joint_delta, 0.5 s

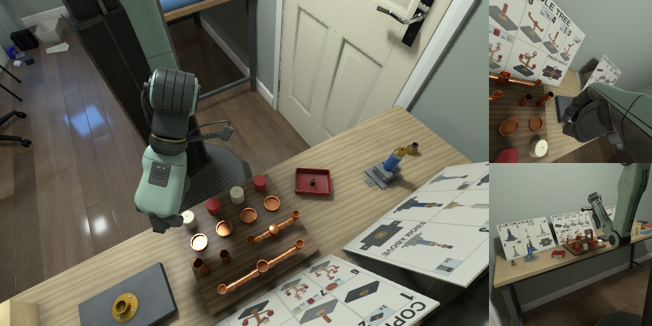R joints 21 5 130 -29 -105 16, 448 -237 172, -15 -10 -98, 56 -83 0, 1, tips 19 47 149, 32 66 150, 8 69 150, -13 51 67. Torso joints 656. Base. Camera 733 -257 689, -44 34 -83, 69 72 -6

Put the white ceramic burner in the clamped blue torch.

R345501509525504491499t501511496i498494498m500495498r500499501 B500500500
